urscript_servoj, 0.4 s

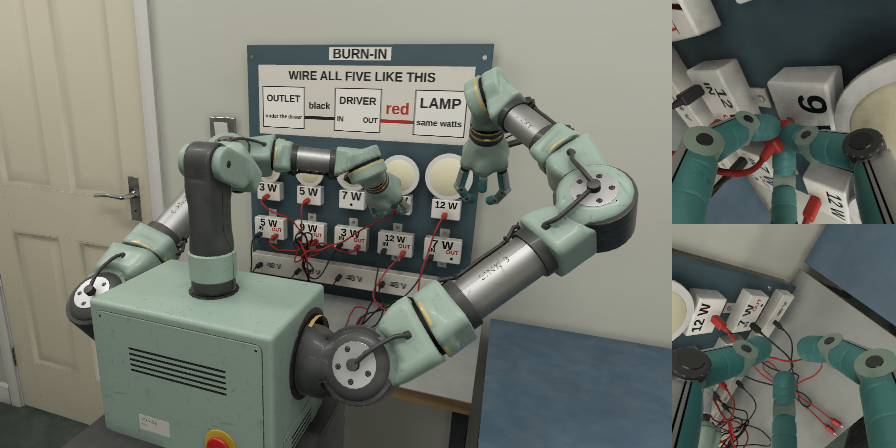R joints 150 51 -110 93 -109 109 3, 501 -328 374, 56 1 -83, -83 -2 -56, 23, tips 0 -19 147, 17 10 146, -17 10 147. L joints 126 -3 -104 76 -128 79 75, 639 -118 289, 81 -11 -57, 58 24 78, 4, tips 0 6 142, 12 -5 145, -11 -6 145. Torso joints 198. Base. Camera -504 -367 583, 91 32 -28, 34 -94 2
servoj([2.6118, 0.8838, -1.9214, 1.6209, -1.8952, 1.8943, 0.0588]) # right
rq_move(214) # right
set_thumb([0.000, -0.019, 0.147]) # right
set_index([0.017, 0.010, 0.146]) # right
set_middle([-0.017, 0.010, 0.147]) # right
servoj([2.1929, -0.0493, -1.8155, 1.3286, -2.2368, 1.3809, 1.3079]) # left
rq_move(247) # left
set_thumb([0.000, 0.006, 0.142]) # left
set_index([0.012, -0.005, 0.145]) # left
set_middle([-0.011, -0.006, 0.145]) # left
set_torso([0.198])
set_base([0.000, 0.000, 0.0000])

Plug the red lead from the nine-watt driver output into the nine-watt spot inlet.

servoj([2.6069, 0.8816, -1.9219, 1.6154, -1.8947, 1.8913, 0.0569]) # right
set_middle([-0.016, 0.009, 0.146]) # right
servoj([2.1737, -0.0561, -1.8187, 1.2855, -2.2364, 1.3622, 1.2848]) # left
rq_move(234) # left
set_thumb([0.000, -0.007, 0.135]) # left
set_index([-0.015, 0.008, 0.125]) # left
set_middle([0.015, 0.009, 0.125]) # left
